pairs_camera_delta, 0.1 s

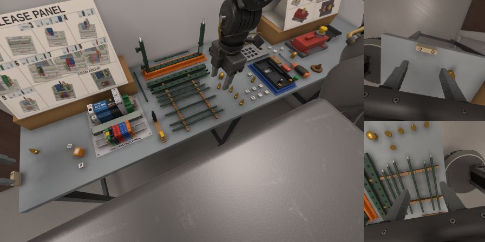R 133 -144 548, 0 49 87, 45 78 -43, 59. L -554 162 503, 1 48 88, -43 -79 44, 62. Base. Camera 1386, 0 -48 -88

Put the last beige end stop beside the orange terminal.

R: position x=+0 y=+0 z=+1 | L: position x=-18 y=+12 z=+4 rotation rx=+0.0 ry=-0.3 rz=+0.1 | base forward=+0 left=+0 turn_left=+0.0
